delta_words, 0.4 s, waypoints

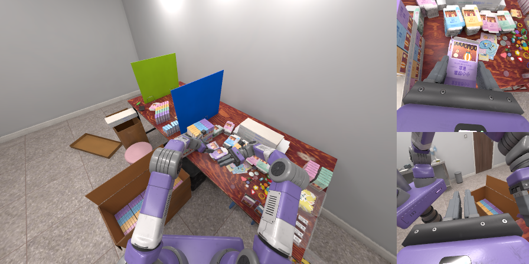R 124 633 402, -91 11 -39, -39 0 92, 12. L 75 711 576, 66 67 34, 46 0 -89, 62. Camera 895, 0 70 72, 100 0 0

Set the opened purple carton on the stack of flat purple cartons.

R right 0 L right 44 down 71 away 42 ccw 1 close 5
